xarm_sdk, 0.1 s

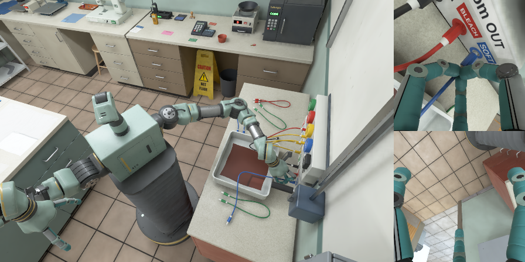R 218 -345 440, 0 0 -100, 57 82 0, 142, tips 0 -82 147, 71 41 147, -71 41 147. L 600 499 105, 57 23 -79, 73 28 62, 1, tips 0 9 131, 7 -2 136, -9 -2 135. Base. Camera 679 -77 1132, -50 35 -79, 66 75 -8
right.set_servo_cartesian([217.5, -345.0, 440.4, 179.8, 0.0, 145.1])
right.set_gripper_position(850)
right.move_thumb(0.0, -81.8, 146.7)
right.move_index(70.7, 40.8, 146.7)
right.move_middle(-70.7, 40.8, 146.7)
left.set_servo_cartesian([599.8, 499.1, 104.8, 141.8, -0.5, 111.5])
left.set_gripper_position(4)
left.move_thumb(0.0, 8.6, 130.7)
left.move_index(7.4, -2.2, 135.6)
left.move_middle(-8.6, -2.0, 134.8)
base.move(0.0, 0.0, 0.0)

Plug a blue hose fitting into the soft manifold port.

right.set_servo_cartesian([217.1, -345.0, 440.5, 179.8, 0.0, 145.1])
left.set_servo_cartesian([609.8, 504.3, 107.3, 133.8, -1.1, 111.6])
left.set_gripper_position(0)
left.move_thumb(0.0, 4.1, 127.1)
left.move_index(-9.5, 5.1, 122.7)
left.move_middle(8.3, 4.3, 122.8)
base.move(0.1, 0.0, 0.0)
